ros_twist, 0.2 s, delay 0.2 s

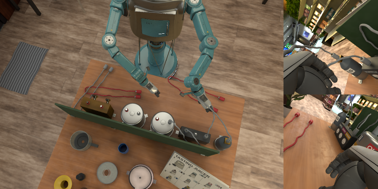R 570 51 871, -10 20 -98, 67 74 8, 31, tips 16 24 124, 21 70 125, 5 70 126. L 710 378 1058, 5 32 -95, -73 -64 -25, 12, tips 15 -33 124, 21 -60 126, 4 -60 125. Base. Camera 1119 99 2409, -32 -9 -94, -13 99 -5

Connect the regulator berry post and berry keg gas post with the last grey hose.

right_twist: {linear: {x: 0.000, y: 0.000, z: 0.000}, angular: {x: 0.00, y: 0.00, z: 0.00}}
right_gripper: {position: 0.031}
right_thumb: {thumb_x: 0.000, thumb_y: 0.000, thumb_z: 0.000}
right_index: {index_x: 0.000, index_y: 0.000, index_z: 0.000}
right_middle: {middle_x: 0.000, middle_y: 0.000, middle_z: 0.000}
left_twist: {linear: {x: 0.056, y: 0.018, z: 0.000}, angular: {x: -0.11, y: 0.07, z: 0.15}}
left_gripper: {position: 0.012}
left_thumb: {thumb_x: 0.000, thumb_y: 0.000, thumb_z: 0.000}
left_index: {index_x: 0.000, index_y: 0.000, index_z: 0.000}
left_middle: {middle_x: 0.000, middle_y: 0.000, middle_z: 0.000}
cmd_vel: {linear: {x: 0.000, y: 0.000}, angular: {z: 0.00}}
